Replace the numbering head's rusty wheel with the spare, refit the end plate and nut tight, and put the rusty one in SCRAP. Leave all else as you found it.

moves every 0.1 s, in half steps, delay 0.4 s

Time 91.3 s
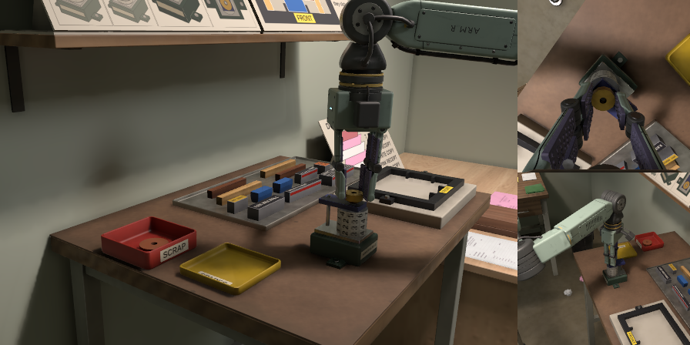C516 R535560440500600500400500508027e624510426

R499500498500610500500e503490495
R499500498500586500500
R499500498500540500500
Re502504501
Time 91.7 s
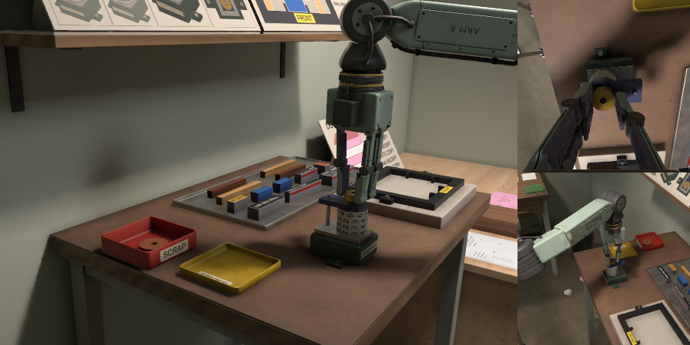C516 R535560440500600500438500579027e624508425

hold
hold
hold
R499500498500500500510
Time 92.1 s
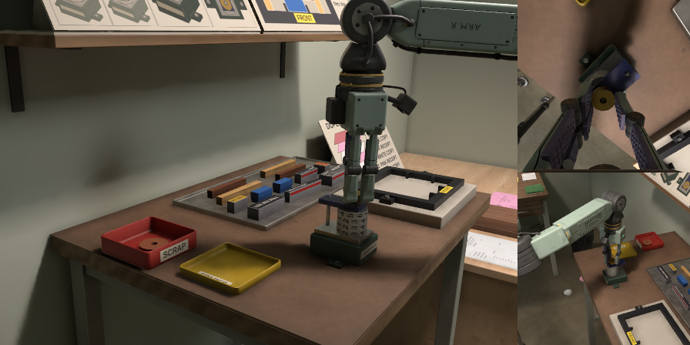C516 R535560440501600500483500599027e624508425

R499500498500500500508
hold
hold
R501500502501476502500
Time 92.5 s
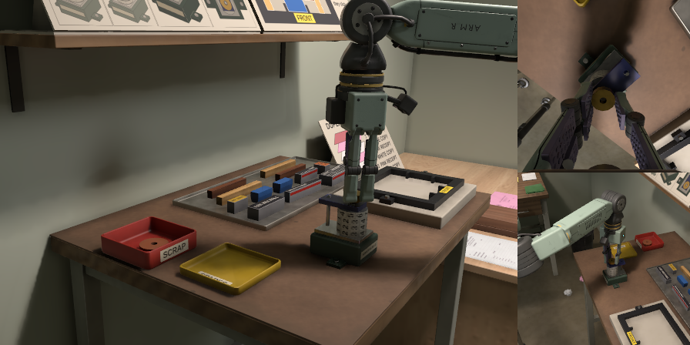C516 R535560440501600500484500599028e624508425

R498500501500434500500
R498500501500406500500
R500500500500398500500
R500500500500396500500
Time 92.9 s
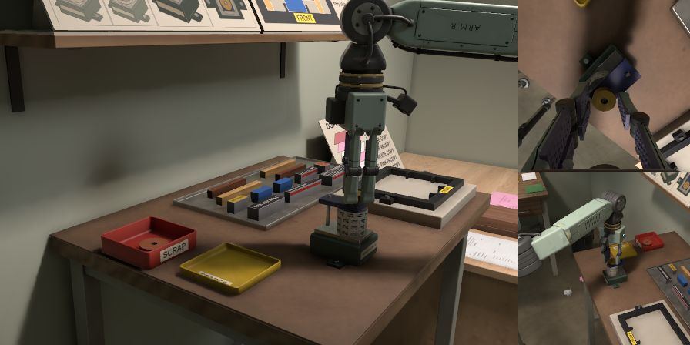C516 R535560439500600500477500597035e624509425

R499500498500394500500
R500502500500396500500e497512505
R500500500500396500500e499496498
R500498500500396500500e499494498
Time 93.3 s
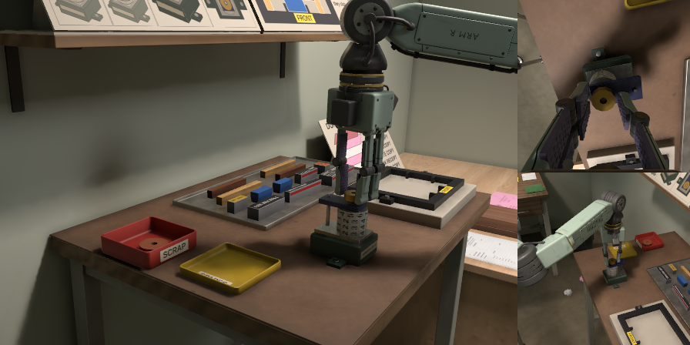C516 R535560439500600500418500557035e623517429

R500500500500398500500e499506502
R500500500500396500500e500498500
R499500498500394500500
R501500498500394500500e501496498
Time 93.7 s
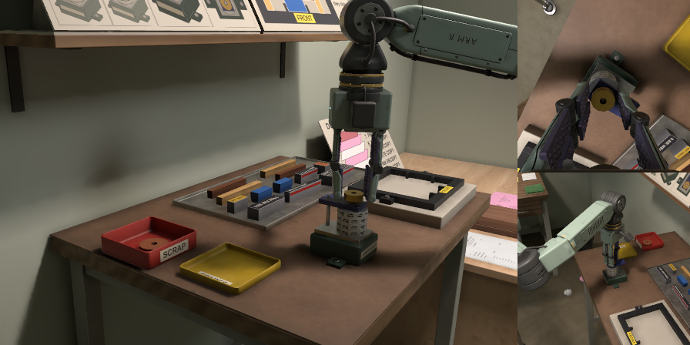C516 R535560439500600500401500483035e623518429

R500502500500396500500e501496498
R502500499500396500500e503490495
R500500500500394500500e500500500
R500500500500396500500e501504502
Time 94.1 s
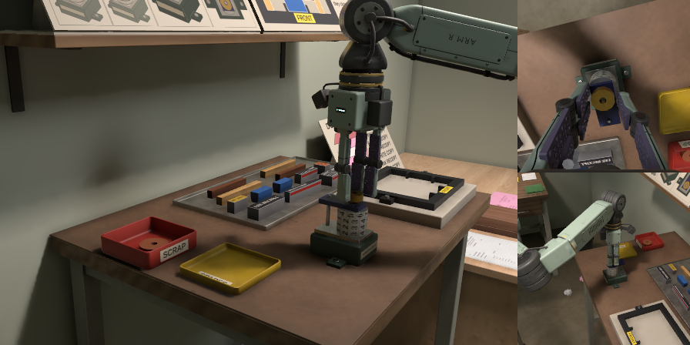C516 R535560439500600500442500419035e623519430

R500500500500394500500e500500500
R502500499500394500500e502500499
R502500501500396500500e501496498
R501500502500396500500
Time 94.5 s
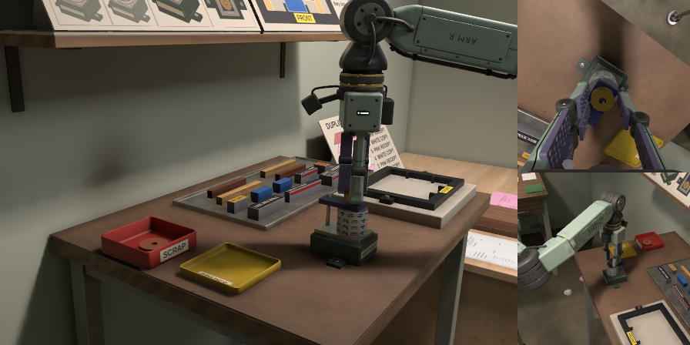C516 R535560439500600500515500401035e623519429

R500500500500396500500e500500500
R500500500500396500500
R500498500500396500500e501494498
R498500501500396500500e499494498
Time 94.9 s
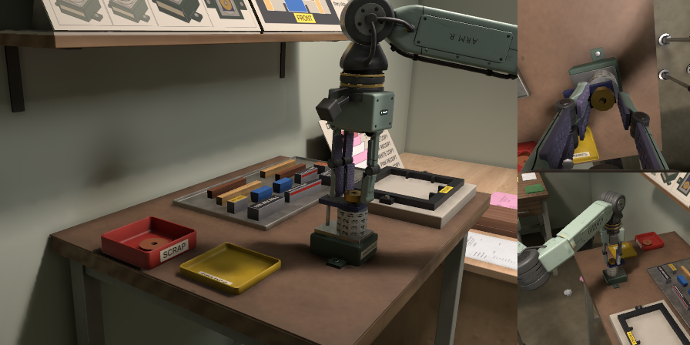C516 R536560439500600500580500441035e623519430

R501500502500396500500e501490496
R500500500500396500500e500500500
R500500500500396500500
R500500500500400500500e499504502
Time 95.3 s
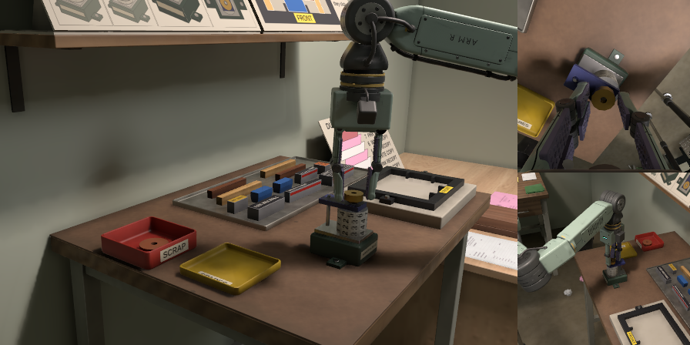C516 R535560439500600500599500514035e623519429

R498502501500406500500e500498500
R500500500500428500500
R500500500500466500500
hold
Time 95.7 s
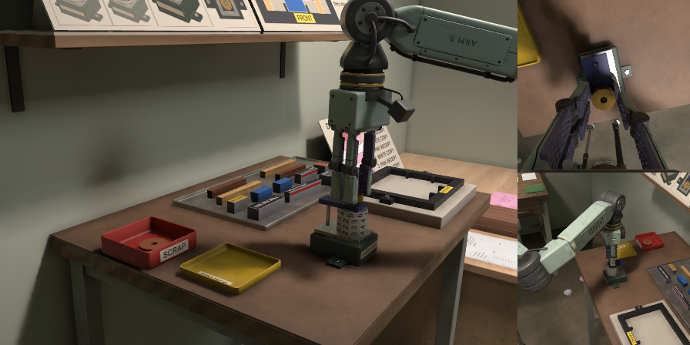C516 R535560440500600500561500579035e623520430

hold
R500500500500502500465
hold
R500500500500500500500
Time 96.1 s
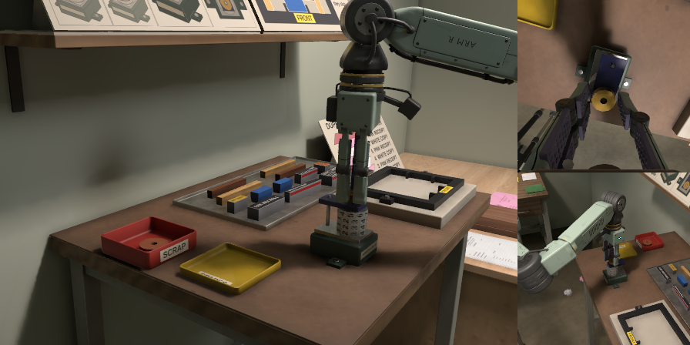C516 R536560440500600500533500595035e623521430

hold
hold
hold
hold
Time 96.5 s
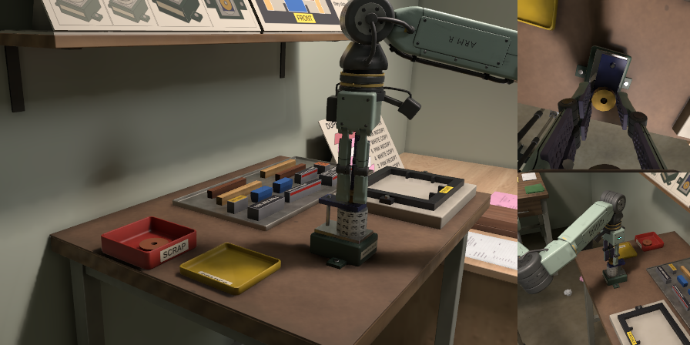C516 R536560440500600500533500594028e623521430

hold
R500500500500524500500
R499500498500568500500
R499500498500600500500e507456481
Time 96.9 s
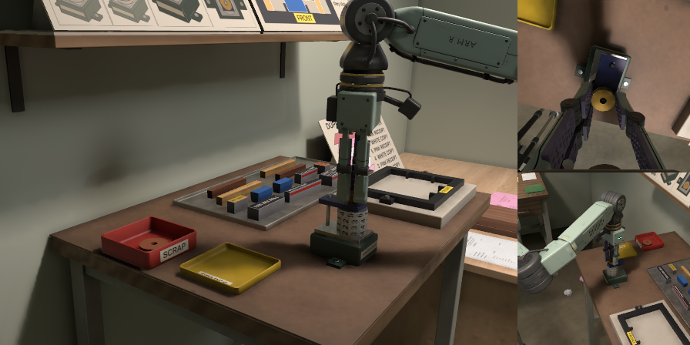C516 R536560440500600500533500594027e623521430

R499500498500608500500
R499500498500612500500
R499500498500610500500e502480491
R499500498500610500500e500488494
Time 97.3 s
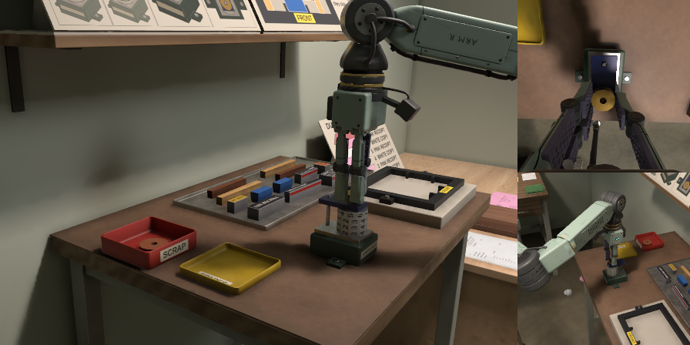C516 R536560440500600500569500572027e624516428

R499500498500608500500e500500500
R499500498500610500500e500500500
R500500500500612500500e499508504
R500500500500612500500
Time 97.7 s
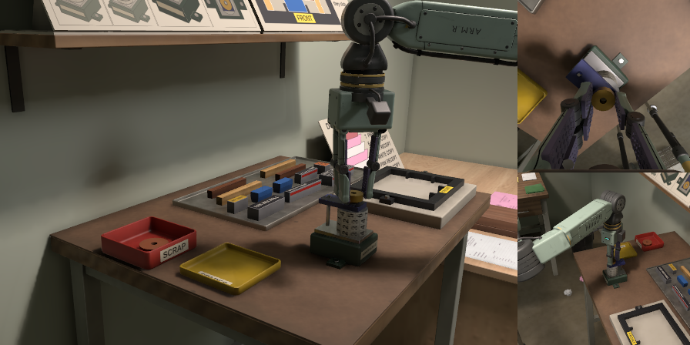C516 R536560439500600500600500497027e624510426

R500500500500610500500e500500500
R499500498500610500500e500498500
R500500500500608500500e501504502
R500500500500612500500e501506502
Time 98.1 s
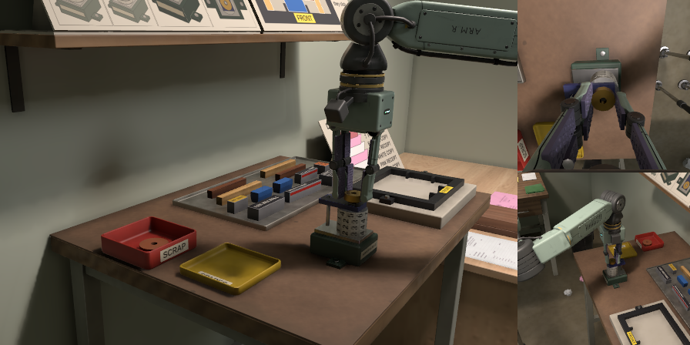C516 R535560439500600500567500425027e624510425

R500500500500612500500e501504502
R500500500500610500500e500498500
R500500500500612500500e500498500
R500500500500610500500e499508502
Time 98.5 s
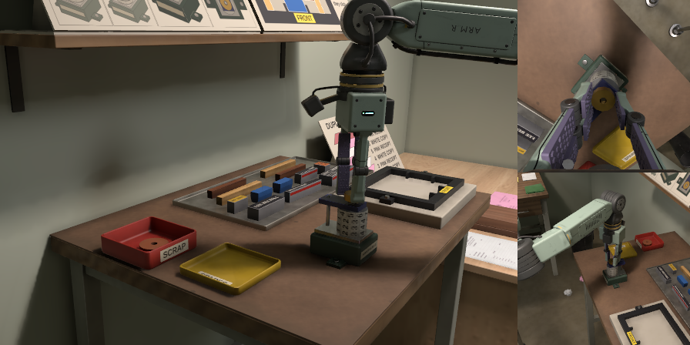C516 R535560439500600500491500400027e624511426

R500500500500610500500e500500500
R500500500500612500500e500500500
R500500500500612500500e501494498
R500500500500610500500e500502500
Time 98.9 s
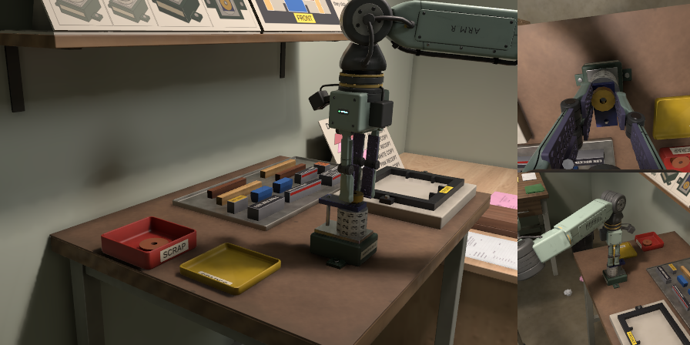C516 R535560439500600500421500439027e624511426

R500500500500612500500e500500500
R500500500500610500500e499506502
R500500500500610500500
R500500500500608500500e502486493
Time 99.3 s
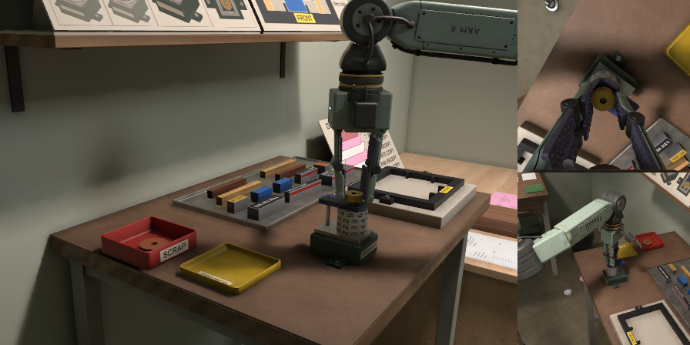C516 R535560440500600500401500517027e624510426

R500500500500610500500e501494498
R500500500500586500500
R499500498500544500500
hold
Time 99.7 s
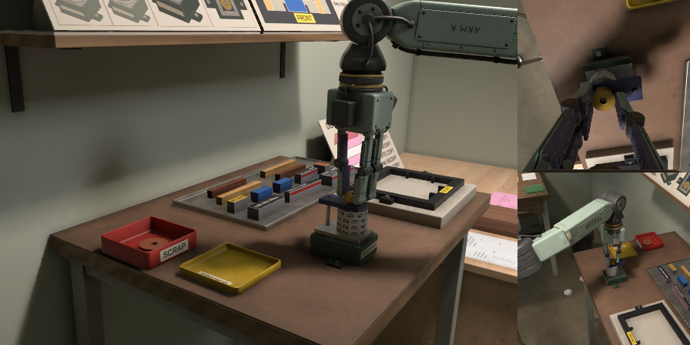C516 R535560440500600500446500584027e624509425

hold
R499500498500498500510
R499500498500498500508
hold
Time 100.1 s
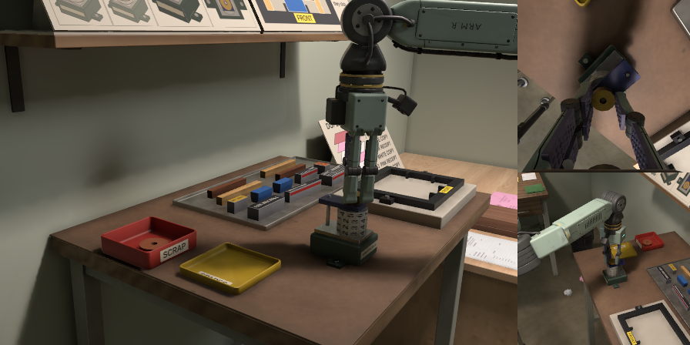C516 R535560440500600500482500598027e624507424

hold
R501500502500494500500
R501500502500456500500
R500500500500416500500e498544521
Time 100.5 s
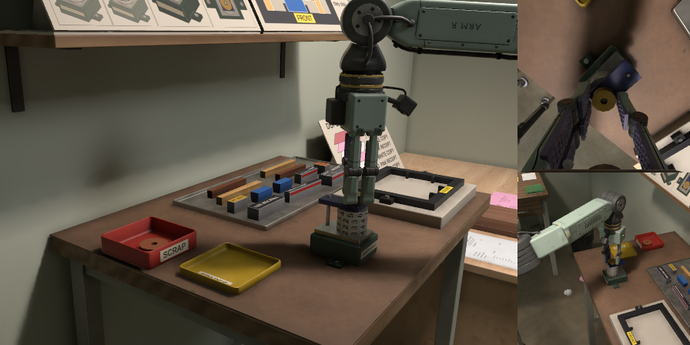C516 R535560439500600500481500598035e624507424

R500500500500396500500
R500500500500392500500
R499500498500392500500
R499502498500394500500e495512506
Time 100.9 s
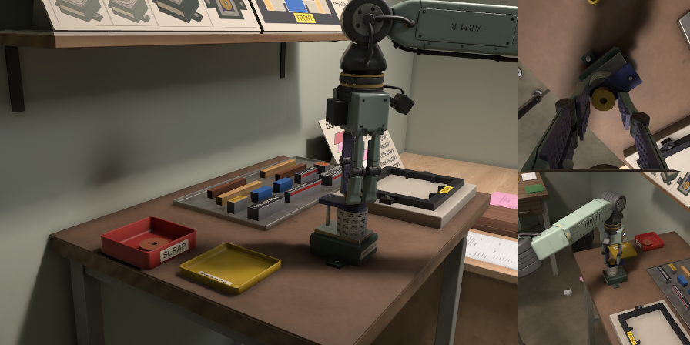C516 R535560440500600500452500588035e624511426

R500502500500394500500
R500498500500392500500e498500501
R500500500500390500500e500498500
R500500500500392500500e501492498
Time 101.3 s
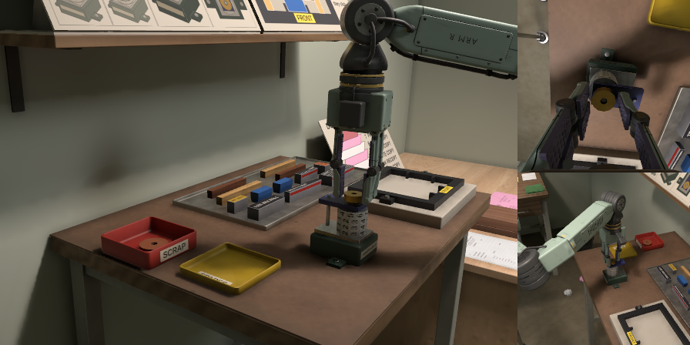C516 R535560439500600500404500526035e623518429

R500500500500392500500e500500500
R500500500500392500500e499506502
R499500498500394500500e500500500
R499500498500394500500e500500500
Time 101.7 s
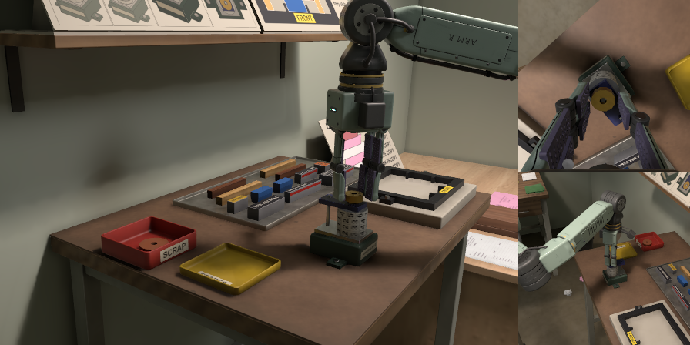C516 R535560439500600500414500449035e623519429

R502500499500398500500e503490495
R501500502500414500500
R501500502500448500500
R500500500500480500500
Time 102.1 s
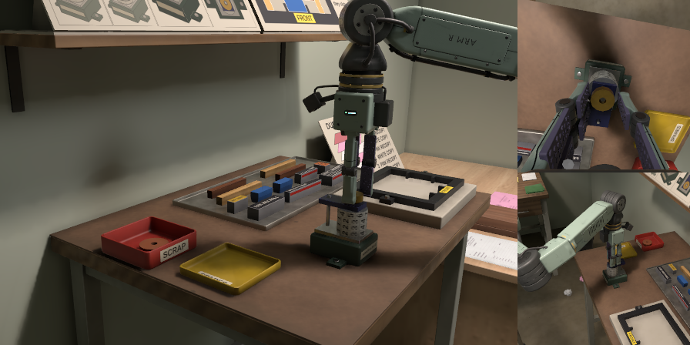C516 R535560439500600500477500403035e623519430

hold
R499500498500500500464
hold
hold
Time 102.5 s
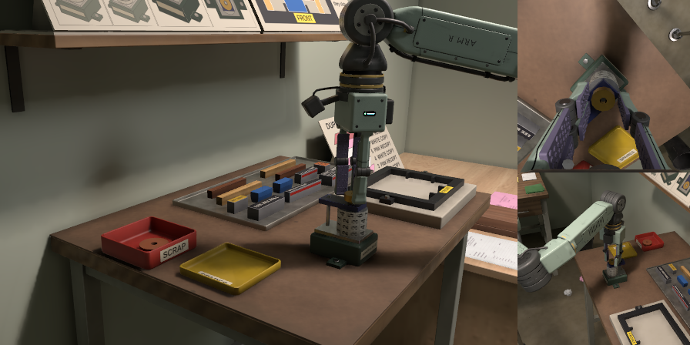C516 R535560439500600500518500402035e623520430

hold
hold
hold
R500500500500508500500
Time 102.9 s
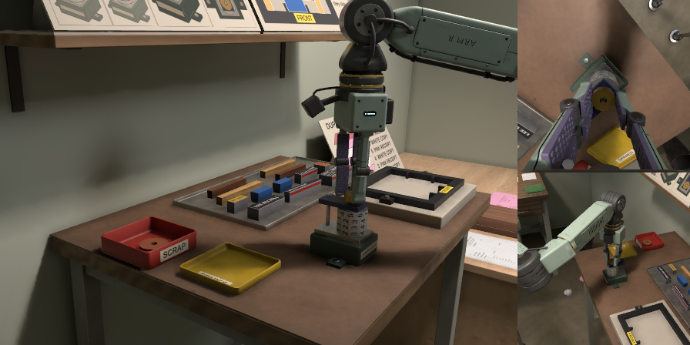C516 R535560439500600500519500402028e623520430

R500500500500542500500
R500500500500580500500
R500500500500596500500
R500500500500600500500
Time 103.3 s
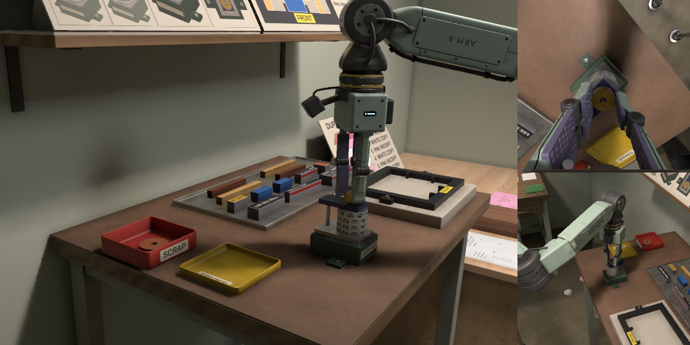C516 R535560439500600500516500401027e623519430

R500500500500604500500e503474489
R500500500500602500500e500486494
R500500500500602500500e500488494
R500500500500600500500e500500500
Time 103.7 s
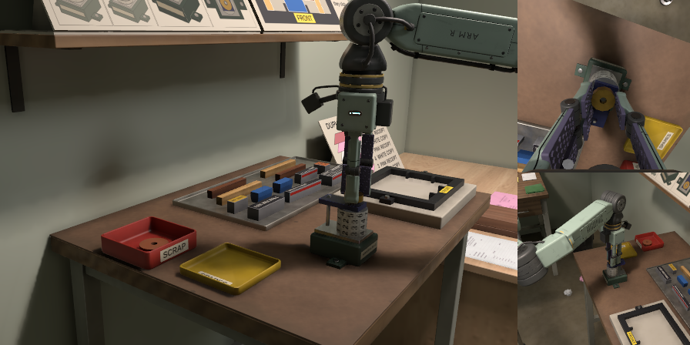C516 R535560439500600500453500412027e624512427

R500500500500602500500e500500500
R500500500500600500500e498500501
R500500500500602500500e500500500
R500500500500602500500e499504502
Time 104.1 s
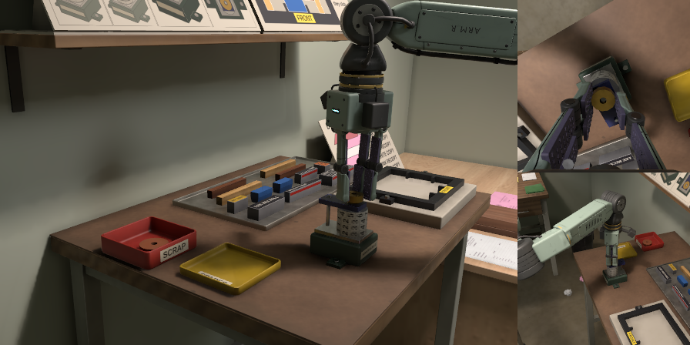C516 R535560440500600500405500469027e624510426

R500500500500600500500e500500500
R500500500500600500500e499504502
R500500500500594500500
R499500498500586500500e500482492
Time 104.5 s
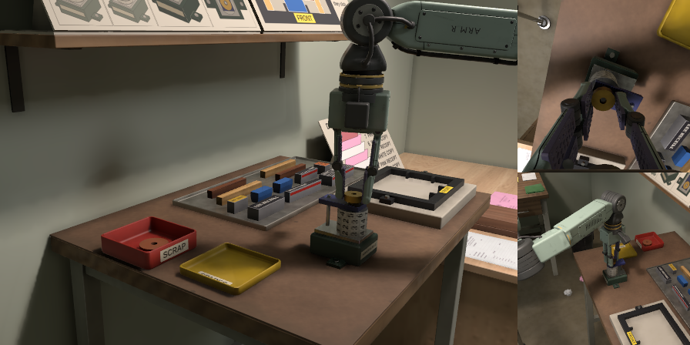C516 R535560440500600500409500542027e624510426

R499500498500574500500e500500500
R498500499498556501500e499508504
R498500501498534501500
R502500499500514500500
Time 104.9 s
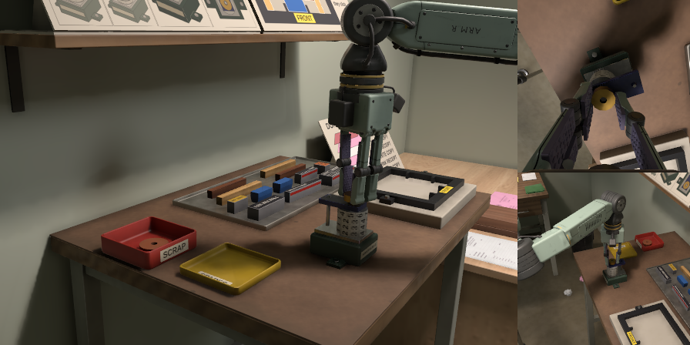C516 R536560440500600500456500590027e624509425

hold
hold
R502500499500502500511
hold
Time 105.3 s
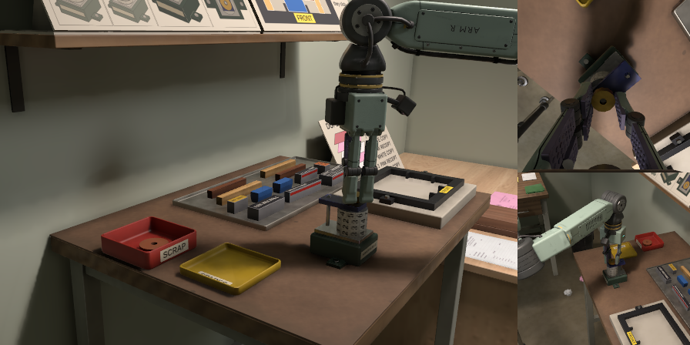C516 R535560440500600500481500598027e624509425

hold
hold
R500498500
R500484500
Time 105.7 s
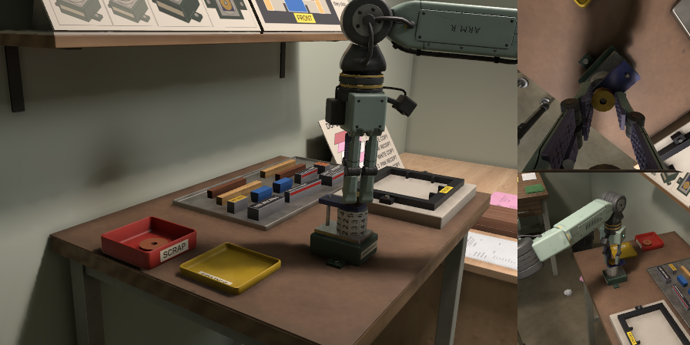C516 R535560440500600500482500598032e624509425

R500466500500498500540
R506438500500494500540e496488495
R516416504500490500540e499492496
R529412506500486500540e506502498
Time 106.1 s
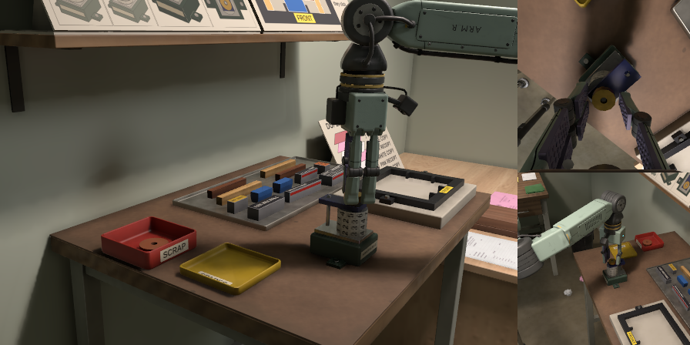C516 R535559440500600500482500598038e624509425

R537426506500486500540e511502495
R533452505499486498540e511500495
R522472504499488498500
R511488503
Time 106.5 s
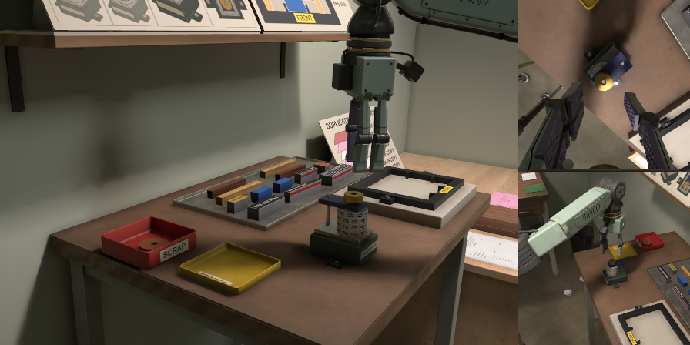C516 R539543440499600500476500597059e624507424

R504496501500498500500
hold
hold
hold
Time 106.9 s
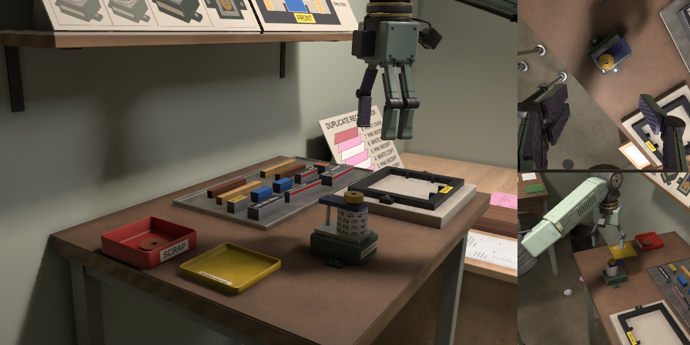C516 R544535441500600500468500595095e626507423

hold
R500502500
hold
R501502502
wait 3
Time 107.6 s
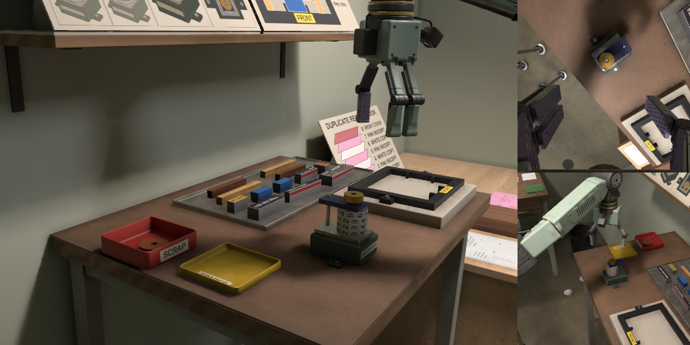C516 R544536441500600500468500595099e627507423

hold
hold
hold
hold
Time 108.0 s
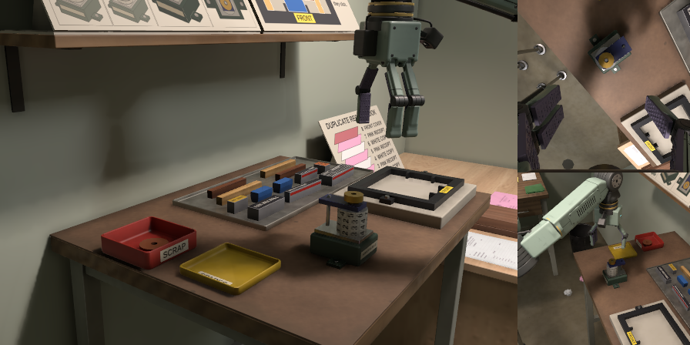C516 R544536441500600500468500595099e627507423

hold
hold
hold
hold
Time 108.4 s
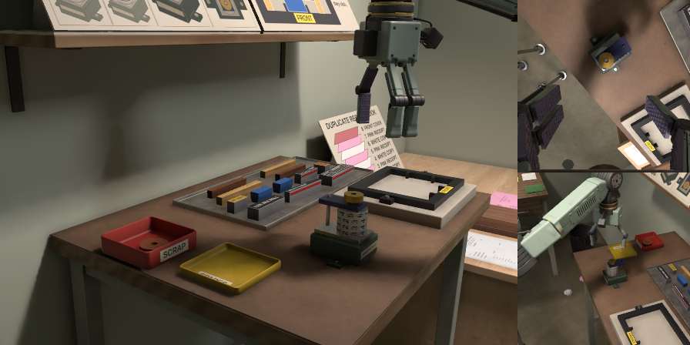C516 R544536441500600500468500595099e627507423

hold
hold
hold
hold
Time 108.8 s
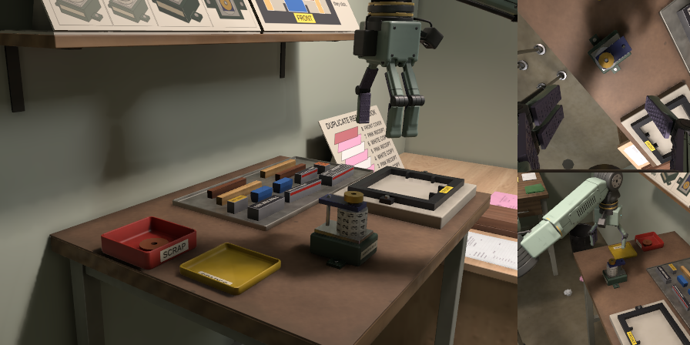C516 R544536441500600500468500595099e627507423

done
